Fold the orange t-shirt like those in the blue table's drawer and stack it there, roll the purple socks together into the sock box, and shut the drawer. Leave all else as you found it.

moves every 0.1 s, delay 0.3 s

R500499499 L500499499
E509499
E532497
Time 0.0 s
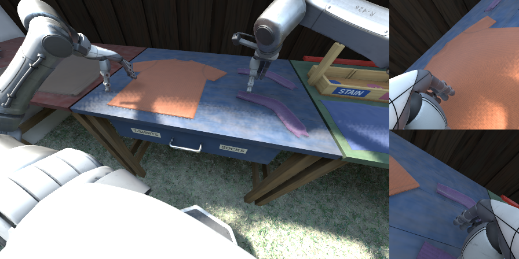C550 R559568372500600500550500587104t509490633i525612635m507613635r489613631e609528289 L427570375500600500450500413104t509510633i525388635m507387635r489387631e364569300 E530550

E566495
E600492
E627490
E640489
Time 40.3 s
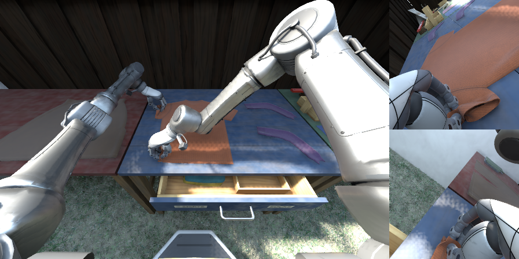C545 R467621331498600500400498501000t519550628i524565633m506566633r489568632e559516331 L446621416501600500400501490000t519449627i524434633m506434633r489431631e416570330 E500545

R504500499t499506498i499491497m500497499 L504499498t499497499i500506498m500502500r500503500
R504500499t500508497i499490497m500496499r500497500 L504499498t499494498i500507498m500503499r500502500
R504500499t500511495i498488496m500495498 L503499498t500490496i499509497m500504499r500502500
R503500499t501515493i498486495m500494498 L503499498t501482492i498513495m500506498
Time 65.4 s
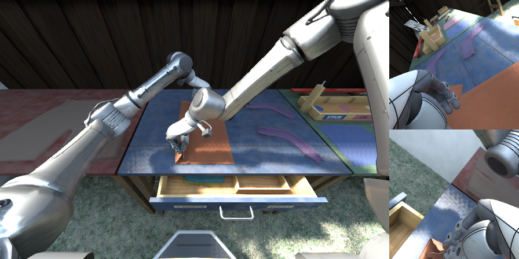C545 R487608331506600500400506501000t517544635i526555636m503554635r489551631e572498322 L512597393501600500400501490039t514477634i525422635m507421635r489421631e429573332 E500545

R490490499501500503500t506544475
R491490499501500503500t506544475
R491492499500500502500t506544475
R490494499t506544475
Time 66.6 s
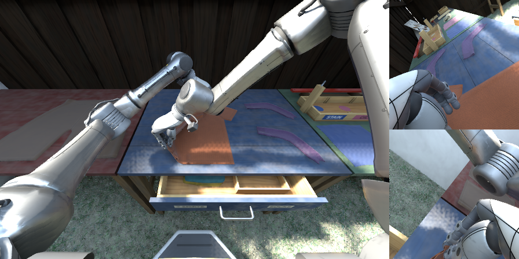C545 R474600331500600500400500501000t517544635i526555636m503553635r489551631e567496321 L512597393501600500400501490039t514477634i525422635m507421635r489421631e430573332 E500545

Rt506544475
Rt506544475
Rt506544475
Rt506544475
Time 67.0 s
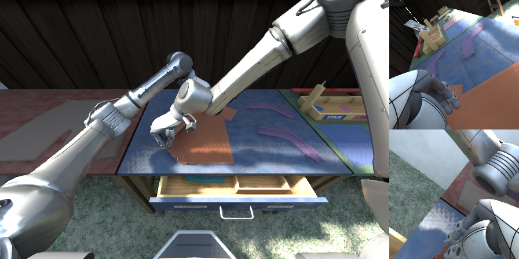C545 R474600331500600500400500501000t517544635i526555636m503553635r489551631e566496321 L512597393501600500400501490039t514477634i525422635m507421635r489421631e430573332 E500545

R501502499500500502500t506544475
R501507499500500505500t506544475
R502511498500500508500t506544475
R502513499500500509500t506544475
R504511499500500509500t506544475
R507508498500499509500t506544475
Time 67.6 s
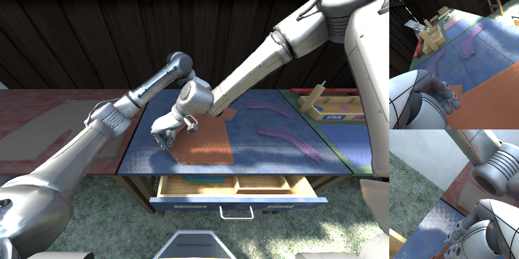C545 R474602331497600500400497501000t517544635i526555636m503553635r489551631e569499323 L512596393501600501400502490039t514477634i525422635m507421635r489421631e430573333 E500545

R509505498500500509500t506544475
R511505498500500509500t506544475
R511505499500500509500t506544475
R510505499500500510500t506544475
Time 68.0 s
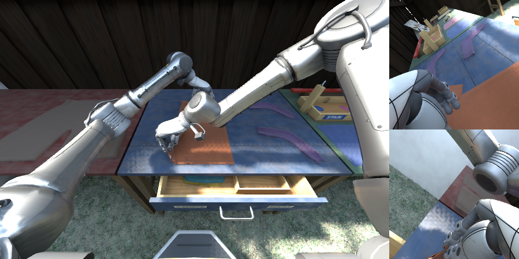C545 R475606331485599500401485500000t517544635i526555636m503553635r489551631e580514327 L512597393501600500400501490039t514477634i525422635m507421635r489421631e430573332 E500545

R511506499500500510500t506544475
R514507499500500510500t506544475
R515507499500500510500t506544475
R516507499500500510500t506544475
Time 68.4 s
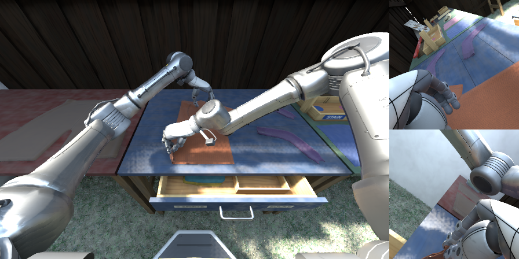C545 R479608331472596500404472501000t517544635i526555636m503553635r489551631e594529327 L512597393501600501400501490039t514477634i525422635m507421635r489421631e429573332 E500545

R516507498500500510500t506544475
R515508498500500510500t506544475
R514508499500500509500t506544475
R513508499500500507500t506544475
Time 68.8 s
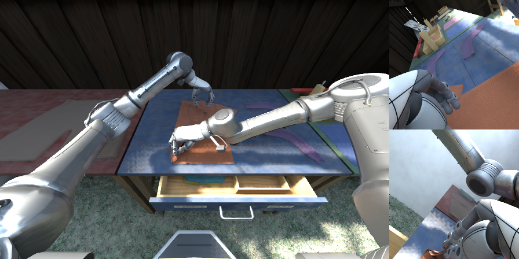C545 R484611331459591501409459500000t517544635i526555636m503553635r489551631e609548322 L512597393501600501400501490039t514477634i525422635m507421635r489421631e429573332 E500545

R512508499500500505500t506544475e515531482
R512509499499500505500t506544475
R512509499499500505500t506544475
R512508498500500505500t506543475
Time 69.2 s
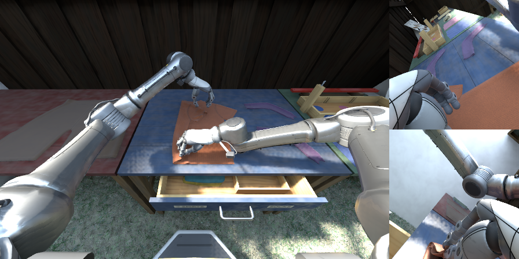C545 R490614330448585501415448500000t517544635i526555636m503553635r489551631e619564314 L512597393501600500400501490039t514477634i525422635m507421635r489421631e429573332 E500545

R509506498500500504500t506543475
Rt506543475
Rt506543476
Rt506543476
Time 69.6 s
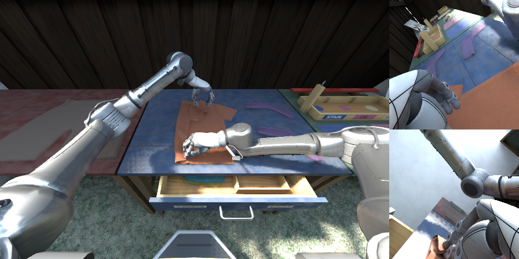C545 R495617330442582501418442501000t517544635i527555636m503553635r489551631e624575306 L512597393501600500400501490039t514477634i525422635m507421635r489421631e429573332 E500545

Rt506543476
Rt506543476
Rt506543476
Rt506543476
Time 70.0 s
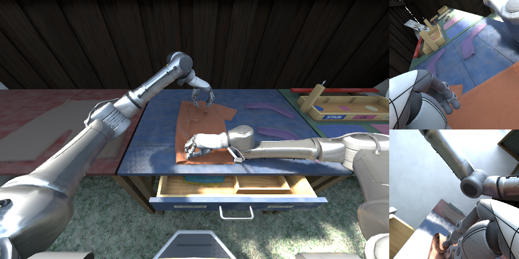C545 R496618330441581500419441501000t517544635i527556636m503553635r489551631e625577304 L512597393501600500400501490039t514477634i525422635m507421635r489421631e429573333 E500545

R499499499t506543476
Rt506543476
Rt506543476
Rt506543476
R498498499500500499500t506543476
R490491499500499496500t506543476
R482483499500499493500t506543476
R478478499501500490500t506543476
R477478500501500489500t506543476
R475482500500500489500t506543476
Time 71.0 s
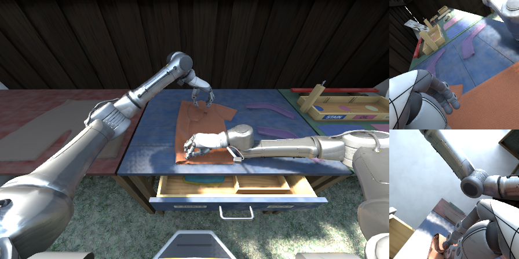C545 R495617330443582500418443501000t517544635i527556636m503553635r489551631e624574307 L512597393501600500400501490039t514477634i525422635m507421635r489421631e429573333 E500545

R473487500500500489500t506543476
R471489500500500488500t506543476
R472490500500500488500t506543476
R475494500501500490500t506543476
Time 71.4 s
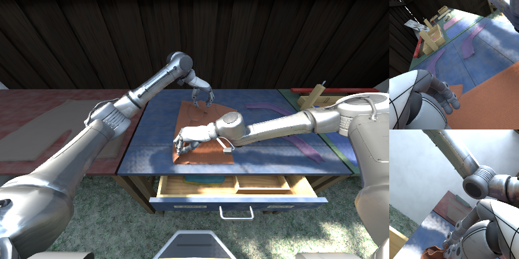C545 R487610330453588500412453500000t517544635i527556636m503554635r489551631e612552320 L512597393501600500400501490039t514477634i525422635m507421635r489421631e429573332 E500545

R480499500501500493500t506543476
R483502499501500495500t506543476i491473486
R483503499500500495500t506543476
R482503499500500495500t506543476
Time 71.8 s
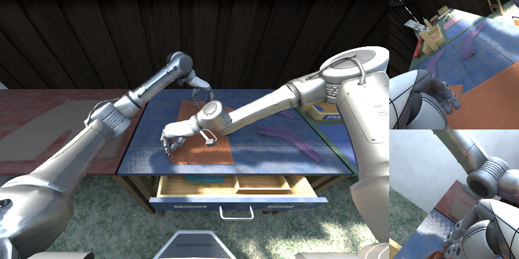C545 R477607331468595500405468500000t517545635i527556636m503554635r489551631e593531328 L512597393501600500400501490039t514477634i525422635m507421635r489421631e430573332 E500545

R484503499500500496500t506543476
R498504499501501502500t506543476
R513505499501501508500t506542476
R522507498500500512500t506542476
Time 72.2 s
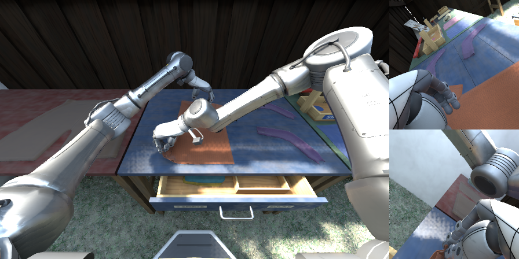C545 R468608331476597499403476500000t518545635i527556636m503554636r489551631e581524331 L512597393501600500400501490039t514477634i525422635m507421635r489421631e429573332 E500545

R523508498500500513500t506542476
R523507498500500513500t506542476
R523506498500500513500t506542476
R523506498500500513500t506542476
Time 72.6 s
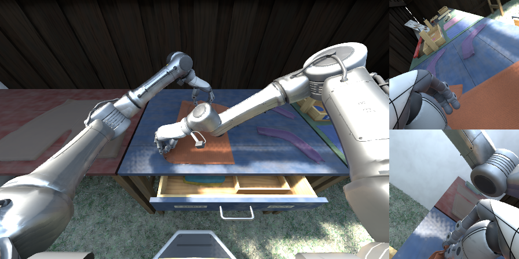C545 R470610331471596500404471501000t518545635i527556636m503554636r489551631e589535330 L512596393502600500400502490039t514477634i525422635m507421635r489421631e430573332 E500545

R523506498500500512500t506542476
R519507499500500509500t506542476
R515507499500500505500t506542476
R512507498500500504500t506542476
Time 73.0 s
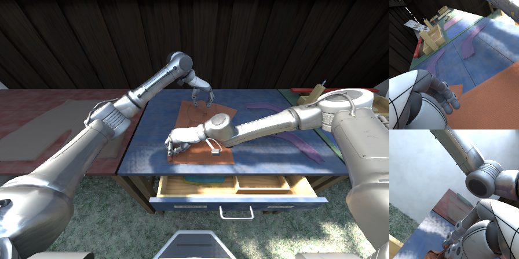C545 R478613331455589501411455501000t518545635i527556636m503554636r489551631e608558322 L512596393501600501400501490039t514477634i525422635m507421635r489421631e429573332 E500545

R511506498500500504500t506542476
R512506499500500503500t506542476
R511505499500500503500t506542476
R507503499t506542476
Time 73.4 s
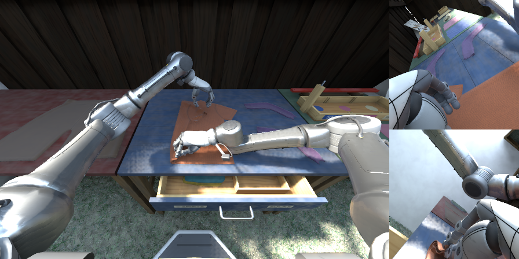C545 R485615330445584501416445501000t518545635i527556636m503554636r489551631e617572314 L512597393501600500400501490039t514477634i525422635m507421635r489421631e429573332 E500545

Rt506542476
Rt506542476
Rt506542476
Rt506542476
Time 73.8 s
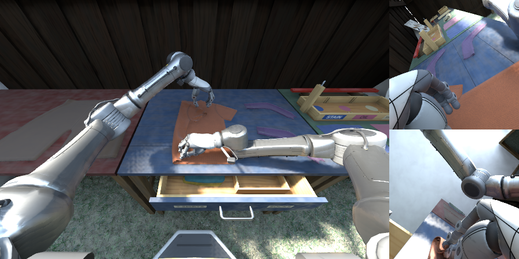C545 R490618330441581501419441501000t518545635i527556636m503554636r489551631e621578308 L512597393501600500400501490039t514477634i525422635m507421635r489421631e429573333 E500545

Rt506542476
Rt506541477i491474487m502488493
R500499499t503530485i494482492m502492495r500504500
R501499499t501513495i496492496m502497497r500505500
R502499499t500497499i499503499m501505499r500508500
R503500499t499492500i501507499m502509500r500509500
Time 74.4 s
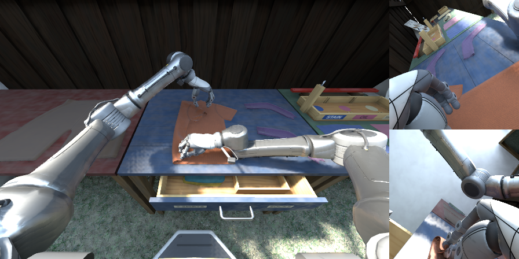C545 R490618330441581501419441501000t518545635i527556636m505554636r489551631e621578308 L512597393501600500400501490039t514477634i525422635m507421635r489421631e429573333 E500545

R503500499t498487500i500511499m502513500r500509500
R504500499t498488500i499510498r500509500
R507500499500499500500t499495500i499504500m500504500
R510500499i500499500
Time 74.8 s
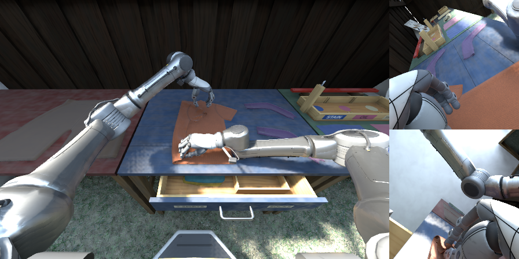C545 R491618330441581501419441501005t517541634i525562636m506561635r489560631e622578307 L512597393501600500400501490039t514477634i525422635m507421635r489421631e429573333 E500545

R512500499t500502500
R513500499
R513499499
R514498500t500498500i500502500m500502500r500502500
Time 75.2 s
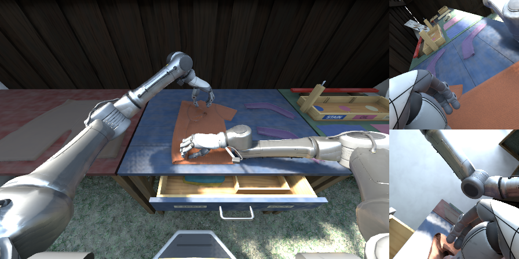C545 R494618330441581500419441500019t516533634i525568635m507568635r489567631e624577305 L512597393501600500400501490039t514477634i525422635m507421635r489421631e429573333 E500545

R517492501500500497500t499494500i500506500m500506500r500506500e510487494
R522487503500500494500t499492500i500508500m500508500r500508500e511473497 L498499497t500498500i500501500m500502500r500502500
R524483505500500493500i500507500e512464498 L495499492t501495500i500504500m500505500r500505500
R524483505500500493500 L491499487t501495500r500505500
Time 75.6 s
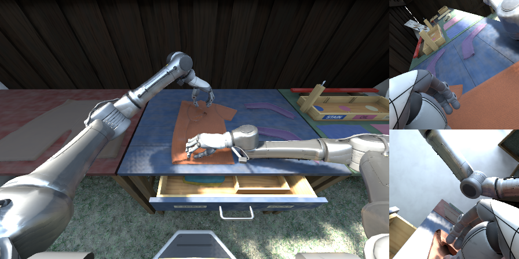C545 R500618330441581500419441500017t516534634i525567635m507568635r489568631e628576302 L512597393501600500400501490039t514477634i525422635m507421635r489421631e429573333 E500545

R524482505500500494500 L490499484500501499500i500504500m500504500
R524483505500500494500t500499500 L490500484t500496499i500501500m500501500
R527488509499500494500 L490501484499501500500t501488497i500506499m500503499
R529492513499500495500 L490500484t500499500i500500501m500500501
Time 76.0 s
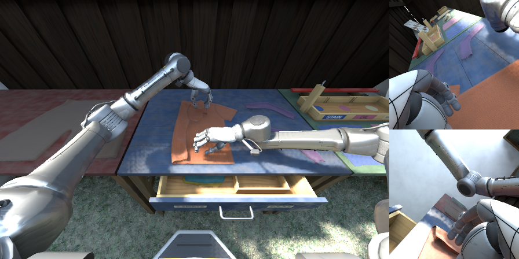C545 R511612332449586501414449501033t515526634i525576635m507575635r489576631e633563300 L510596390501600501400501490031t515473634i525425635m507425635r489426631e426574332 E500545

R530494515500500496500 L490500484500501500500t500495499i500504499m500502499e486502496
R531494515500501496500 L490499484500501500500t499506502i500498501m500500501
R531494516500501495500 L490500484
R530494515500501495500 L490500484499501500500
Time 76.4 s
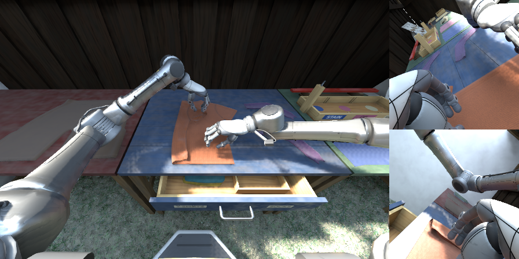C545 R524607337455589500411455501034t514526634i525576635m507575635r489576631e638552296 L506597384502600500400502492023t516466633i525428635m507427635r489426631e420577330 E500545

R530494515500501495500 L490500484499502500500
R530494515500501495500 L490500484
R530494515500501496500 L490500484500501500500
R530494515500501496500 L490500484500501500500
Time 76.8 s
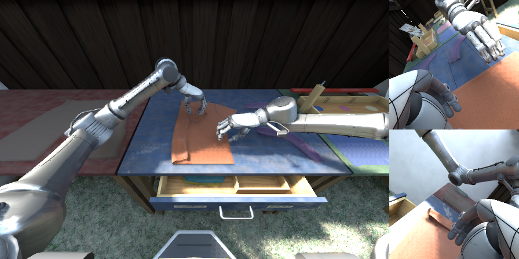C545 R537605344461592501408461502034t514526634i525576635m507575635r489576631e641546291 L502597378502600500400502493027t515471634i525427636m507427636r489426631e414579327 E500545

R530494515500500495500 L490500484
R527494514500500495500 L491500486499501500500
R517496508 L494499491
hold
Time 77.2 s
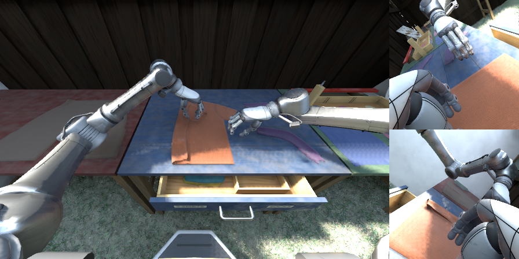C545 R549603349465594502406465504034t514526634i525576635m507575635r489576631e643542288 L499598372502600501400502495027t515471635i525427636m507427636r489426631e408581325 E500545

hold
hold
hold
hold
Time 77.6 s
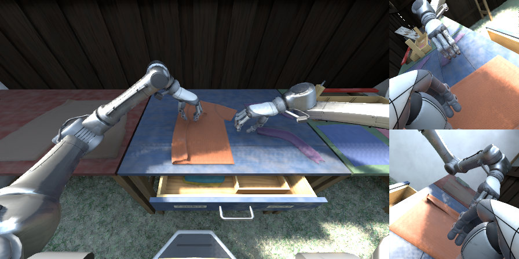C545 R557602353469595501405469504034t514526634i525576635m507575635r489576631e643540287 L496598368501600500400501495027t515471635i525427636m507427636r489426631e405582323 E500545

L499500500
hold
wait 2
R499499500
R497497503501500501500
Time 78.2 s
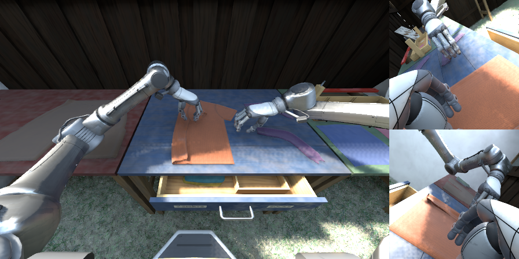C545 R556602353469595501405469504034t514526634i525576635m507575635r489576631e643540287 L496598369501600500400501495027t515471635i525427636m507427636r489426631e406582323 E500545

R493494510504501502500
R488489519509502504500e495504509
R484483530514502507500e494505511
R480477540519503508500e492507514
R478472550523506509500e491511516
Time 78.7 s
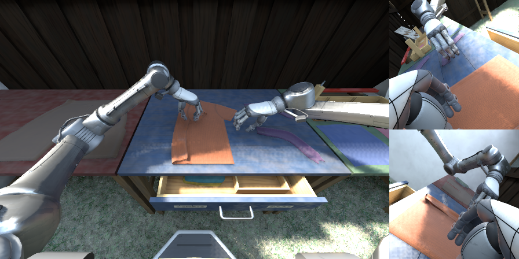C545 R555601355468595504405468503034t514526634i525576635m507575635r489576631e642541288 L496598369501600500400501495027t515471635i525427636m507427636r489426631e405582323 E500545

R478466558526509509500e489513518
R481462564528511508500e487516520
R485460568529514507500e483519522
R491459572528518505500e481520522
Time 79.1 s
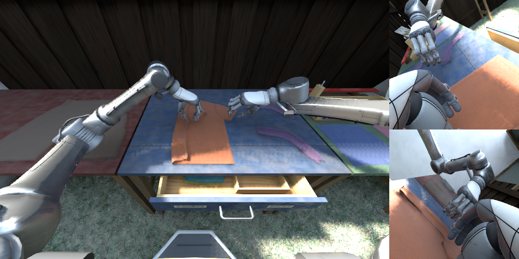C545 R549594369460589523409459499034t514526634i525576635m507575635r489576631e639543293 L496598369501600500400501495027t515471635i525427636m507427636r489426631e405581323 E500545

R499462571526521502500e480521522
R508470568522524498500e478526523
R514480563517525494500e476529523
R518493555510524491500e473530523 L499499499
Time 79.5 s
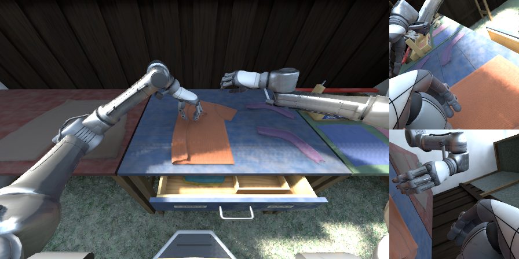C545 R542576402460565565414450497034t514526634i525576635m507576635r489576631e633548301 L496598369501600500400501495027t515471635i525427636m507427636r489426631e406582323 E500545

R519508545504522487500e472531521
R516522534497517484500e470531520
R510535522490512483500e468531519
R506547511483506483500e468528516
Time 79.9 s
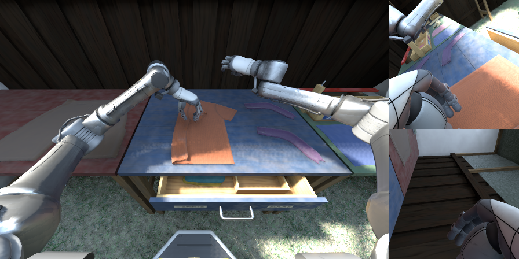C545 R548567430488549586412455514034t514526634i525576635m507576635r489576631e624556311 L496598369501600500400501495027t515471635i525427636m507427636r489426631e406582323 E500545

R512554503475503485500e468519517
R524555495467503489500e471505516
R527548484463502495500e476493515
R520537474464498500500e479488514
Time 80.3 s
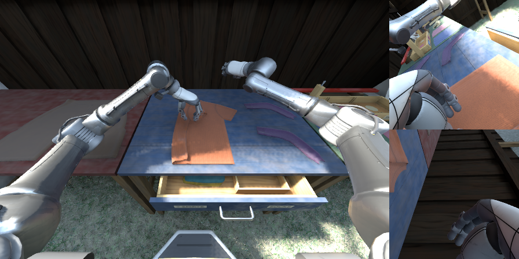C545 R554578440512557582408475531034t514526634i525576635m507576635r489576631e613567317 L496598368501600500400501495027t515471635i525427636m507427636r489426631e406582323 E500545

R509527467466494504500
R499516464470491506500
R493507465475489508500
R491501468480489509500
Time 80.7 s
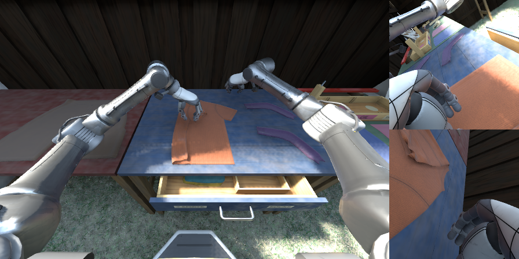C545 R564603434521587544407504537034t514526634i525576635m507576635r489576631e605567322 L496598368501600500400501495027t515471635i525427636m507427636r489426631e406582323 E500545

R490497473484490509500
R492495479488492507500e485490508
R494495485492494505500
R497496492496497503500
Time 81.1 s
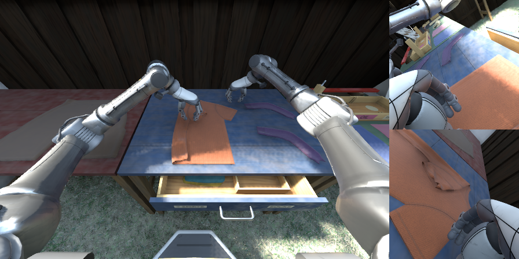C545 R563608421509598515403505523034t514526634i525576635m507576635r489576631e600563326 L496598368501600500400501495027t515471635i525427636m507427636r489426631e406581323 E500545

R499498496498499501500
hold
hold
hold
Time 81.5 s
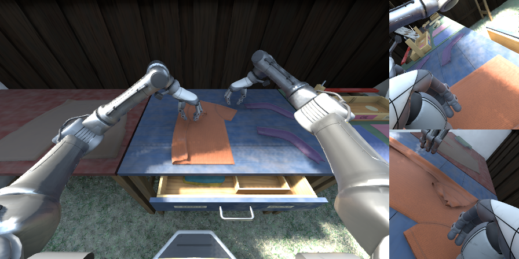C545 R559607413498600501401498511034t514526634i525576635m507576635r489576631e597561327 L496598368501600500400501495027t515471635i525427636m507427636r489426631e406582323 E500545

hold
hold
R500499497
hold
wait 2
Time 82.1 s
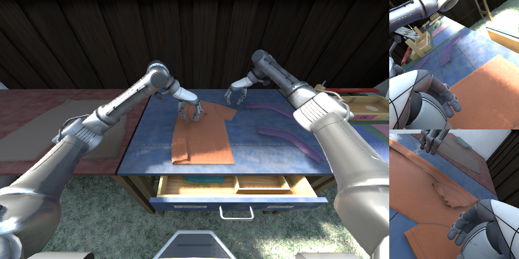C545 R559607413498600500401498511034t514526634i525576635m507576635r489576631e597561327 L496598368501600500400501495027t515471635i525427636m507427636r489426631e406582323 E500545

R499500498 L506502492t500502500m500499500r500499500
R499501498 L513504485
R499502498 L519506480500501500500
R500502498 L522507478
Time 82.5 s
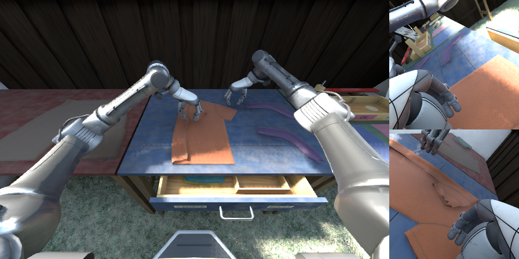C545 R560607413498600500401498511034t514526634i525576635m507576635r489576631e597561327 L496598368501600500400501495027t515471635i525427636m507427636r489426631e406582323 E500545

R499503498 L526509474500501500500
R499504498 L528510472501501500500
R499504498 L529510471501502500500
R499504499 L529511470
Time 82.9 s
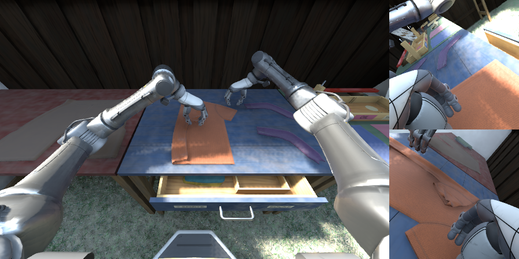C545 R559608413498600500401498511034t514526634i525576635m507576635r489576631e597562327 L503601361501600500400501496029t515473634i525427636m507427636r489425631e408585323 E500545

R499503499 L530511470500501500500
R499503498 L529511470500501500500
R500504498 L529510470
R500504498 L528510471500501500500
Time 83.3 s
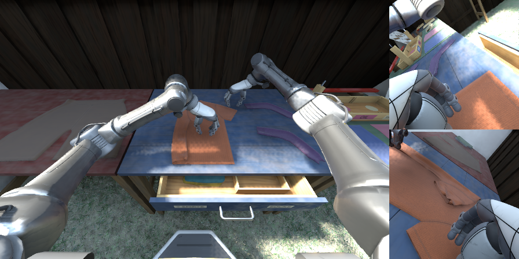C545 R559610413498600500401498511034t514526634i525576635m507576635r489576631e597563327 L514604351501600501400501498030t515473634i525427636m507427636r489425631e415589323 E500545

R499503498 L526509474500501500500
R499503498 L523508476500501500500
R499502498 L520507479500501500500
R499502498 L516506482
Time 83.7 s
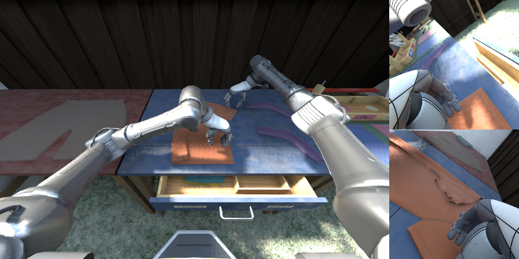C545 R559612413498600500401498511034t514526634i525576635m507576635r489576631e596564327 L528610338500600500400500499030t515473634i525427636m507427636r489425631e424594323 E500545

L509503489
hold
hold
hold
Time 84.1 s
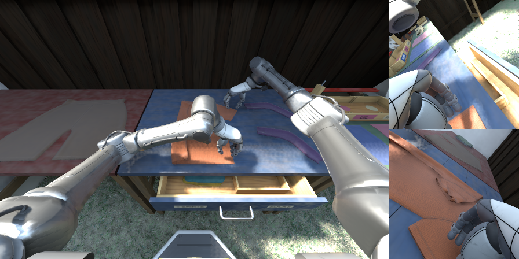C545 R559614413498600500401498511034t514526634i525576635m507576635r489576631e596565327 L536613330500600500400500500030t515473634i525427636m507427636r489425631e432597323 E500545

hold
R500501498 L500502499
R499504498 L500506499500500499500
R499508498 L500509499500501498500
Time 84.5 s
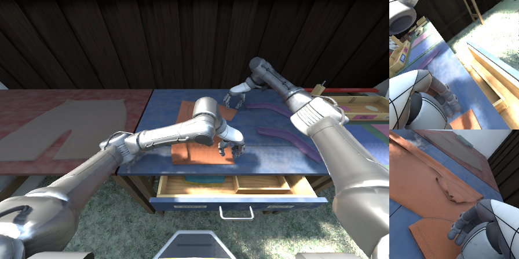C545 R559614413498600500401498511034t514526634i525576635m507576635r489576631e596565327 L537614329500600500400500500030t515473634i525427636m507427636r489425631e432597323 E500545

R498509499 L500510499500501498500
R498509499 L500510499500500498500
R498509498 L500510499
R499508498 L500509499500500498500
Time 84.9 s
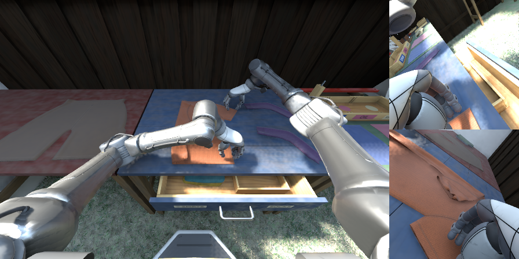C545 R559617413498600500401498511034t514526634i525576635m507576635r489576631e596566327 L538616329501600500400501501030t515473634i525427636m507427636r489425631e432599322 E500545

R499506498 L500507499
R499503498 L500504499
hold
Lt500499500
